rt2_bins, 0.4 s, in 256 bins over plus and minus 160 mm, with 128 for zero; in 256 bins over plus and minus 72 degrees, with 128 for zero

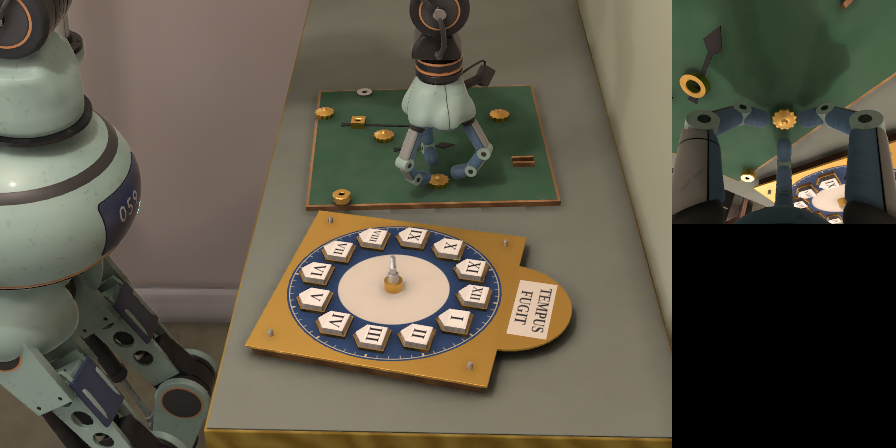R 505 37 24, -1 0 -100, 36 -93 0, 35, tips 0 -26 133, 22 13 133, -22 13 133. Base. Camera 597 -1147 781, -16 80 -57, 99 16 -5

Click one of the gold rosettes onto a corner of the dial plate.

0 128 128 117 128 128 130 192 128 128 128 128 128 128 128 128 128 128 128 128
